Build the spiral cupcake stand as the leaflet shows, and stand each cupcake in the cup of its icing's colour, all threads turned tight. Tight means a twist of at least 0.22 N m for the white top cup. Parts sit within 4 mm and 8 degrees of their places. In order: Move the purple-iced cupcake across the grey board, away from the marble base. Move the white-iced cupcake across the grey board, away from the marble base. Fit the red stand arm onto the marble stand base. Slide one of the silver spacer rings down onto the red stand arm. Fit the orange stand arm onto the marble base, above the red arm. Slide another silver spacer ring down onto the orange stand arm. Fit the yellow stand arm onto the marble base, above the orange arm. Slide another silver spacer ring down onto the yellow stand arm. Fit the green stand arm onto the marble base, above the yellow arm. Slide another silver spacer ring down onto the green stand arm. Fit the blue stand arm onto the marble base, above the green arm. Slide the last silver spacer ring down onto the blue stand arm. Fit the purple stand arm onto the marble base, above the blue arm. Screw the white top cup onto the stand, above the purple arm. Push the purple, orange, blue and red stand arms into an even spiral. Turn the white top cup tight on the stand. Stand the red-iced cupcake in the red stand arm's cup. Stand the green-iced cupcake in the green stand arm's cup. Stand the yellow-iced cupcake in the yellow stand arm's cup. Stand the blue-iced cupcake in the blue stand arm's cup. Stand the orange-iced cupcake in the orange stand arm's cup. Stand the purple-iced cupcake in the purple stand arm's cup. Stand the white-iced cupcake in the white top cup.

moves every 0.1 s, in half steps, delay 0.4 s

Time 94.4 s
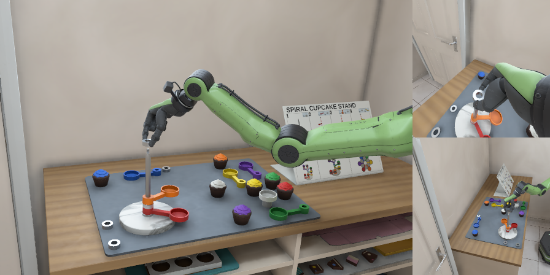C519 R464604526464591478448500585017t515523624i515566626m507544566r490542558e559596502

R500526498
R500530498500502500500
R500542500
R500552500
R500560500
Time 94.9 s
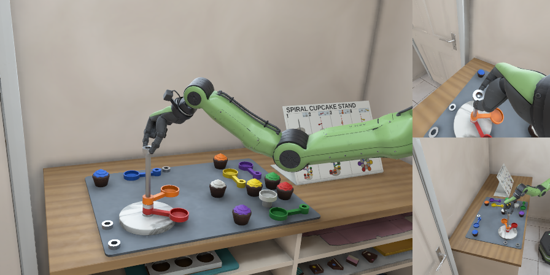C519 R465611527464591478448500586017t515523624i515566626m507544566r490542558e561600502

R500560500
R500560500
R500558500
R500558500
R502558500
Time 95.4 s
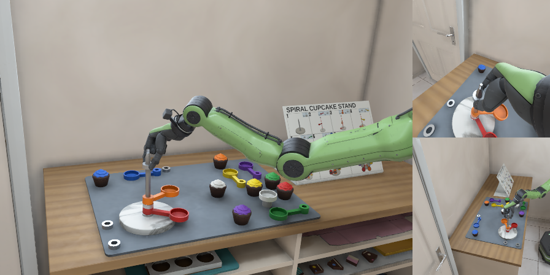C519 R464627527464591479449500586017t515523624i515566626m507544566r490542558e564606502

R502548500
R500538500500498502500
R500526498
R500516498
R500510500
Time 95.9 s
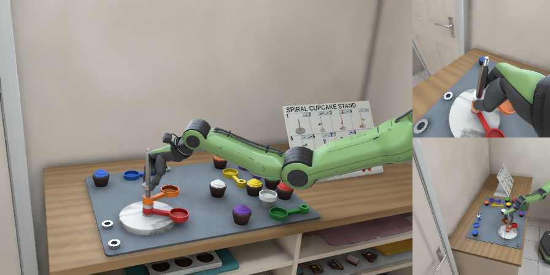C519 R465642527464591478449500586017t515523625i515566626m507544566r490542558e567611501

hold
hold
R500500500
hold
hold
